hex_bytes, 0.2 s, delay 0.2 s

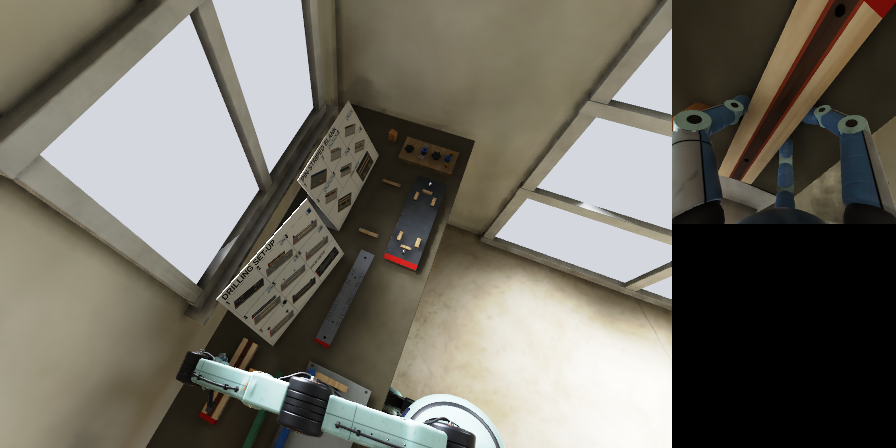R -396 1221 95, 1 100 0, -90 1 44, 56, tips 0 -49 147, 22 17 145, -26 18 144. Base. Camera 1238, -3 88 47, 100 3 0

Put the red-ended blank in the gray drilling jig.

800800800800800800BE88007F380782E7E08027D37E3804800800800
